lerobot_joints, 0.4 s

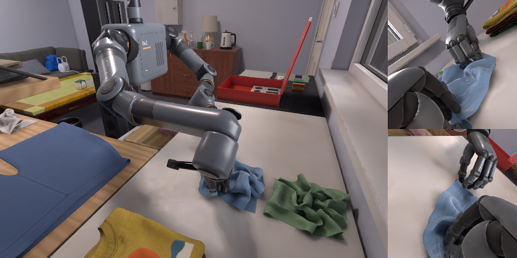R joints 42 54 -17 50 93 -103 -100, 561 -451 777, 0 3 -100, -9 100 3, 0, tips 17 45 120, 24 57 124, 6 57 123, -13 53 121. L joints 52 10 -78 84 -1 -40 66, 518 -265 781, 27 -32 -91, -63 66 -42, 13, tips 17 -33 122, 25 -63 125, 6 -63 125, -14 -63 121. Torso joints 554. Base. Camera 670 -877 1199, -33 82 -47, 93 37 0
{"right_j1.pos": 41.8, "right_j2.pos": 53.5, "right_j3.pos": -17.2, "right_j4.pos": 50.4, "right_j5.pos": 93.3, "right_j6.pos": -102.6, "right_j7.pos": -99.8, "right_grip.pos": 0, "right_thumb_x.pos": 16.6, "right_thumb_y.pos": 44.8, "right_thumb_z.pos": 120.4, "right_index_x.pos": 24.4, "right_index_y.pos": 56.8, "right_index_z.pos": 123.6, "right_middle_x.pos": 5.6, "right_middle_y.pos": 57.3, "right_middle_z.pos": 123.4, "right_ring_x.pos": -13.1, "right_ring_y.pos": 52.5, "right_ring_z.pos": 121.2, "left_j1.pos": 52.3, "left_j2.pos": 10.1, "left_j3.pos": -78.0, "left_j4.pos": 83.8, "left_j5.pos": -0.7, "left_j6.pos": -39.7, "left_j7.pos": 66.0, "left_grip.pos": 14, "left_thumb_x.pos": 17.1, "left_thumb_y.pos": -33.2, "left_thumb_z.pos": 122.4, "left_index_x.pos": 25.0, "left_index_y.pos": -63.3, "left_index_z.pos": 124.8, "left_middle_x.pos": 5.6, "left_middle_y.pos": -62.6, "left_middle_z.pos": 124.8, "left_ring_x.pos": -14.0, "left_ring_y.pos": -63.1, "left_ring_z.pos": 120.8, "t1.pos": 554.0, "forward.pos": 0.0, "left.pos": 0.0, "turn_left.pos": 0.0}

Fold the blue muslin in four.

{"right_j1.pos": 42.4, "right_j2.pos": 53.1, "right_j3.pos": -17.7, "right_j4.pos": 49.0, "right_j5.pos": 92.8, "right_j6.pos": -102.6, "right_j7.pos": -100.5, "right_grip.pos": 0, "right_thumb_x.pos": 21.6, "right_thumb_y.pos": 70.5, "right_thumb_z.pos": 106.2, "right_index_x.pos": 22.4, "right_index_y.pos": 38.9, "right_index_z.pos": 115.5, "right_middle_x.pos": 5.6, "right_middle_y.pos": 47.4, "right_middle_z.pos": 119.3, "right_ring_x.pos": -13.1, "right_ring_y.pos": 52.5, "right_ring_z.pos": 121.2, "left_j1.pos": 50.9, "left_j2.pos": 12.2, "left_j3.pos": -78.4, "left_j4.pos": 86.1, "left_j5.pos": -1.2, "left_j6.pos": -40.1, "left_j7.pos": 65.7, "left_grip.pos": 37, "left_thumb_x.pos": 13.2, "left_thumb_y.pos": -11.6, "left_thumb_z.pos": 125.3, "left_index_x.pos": 25.1, "left_index_y.pos": -64.1, "left_index_z.pos": 124.8, "left_middle_x.pos": 5.6, "left_middle_y.pos": -63.0, "left_middle_z.pos": 124.9, "left_ring_x.pos": -14.1, "left_ring_y.pos": -63.0, "left_ring_z.pos": 120.8, "t1.pos": 553.3, "forward.pos": 0.0, "left.pos": 0.0, "turn_left.pos": 0.0}
